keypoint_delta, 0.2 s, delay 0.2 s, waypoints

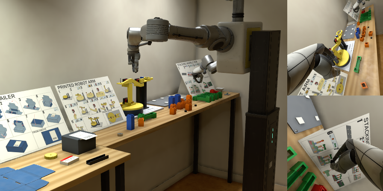R 439 481 2977, 28 83 49, -86 -1 51, 2, tips 17 38 134, 17 64 135, 7 49 68, -11 47 60. L -47 282 2169, 0 100 0, 12 0 -99, 20, tips 16 -32 134, 25 -68 135, 7 -69 135, -11 -44 71. Base. Camera 604, 0 20 98, 100 0 0

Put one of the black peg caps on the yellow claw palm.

R407469423502502496510502492t501515495i503484494m500500500r500499500 L500500500500500496499500505t500501500r500500499 B500501500
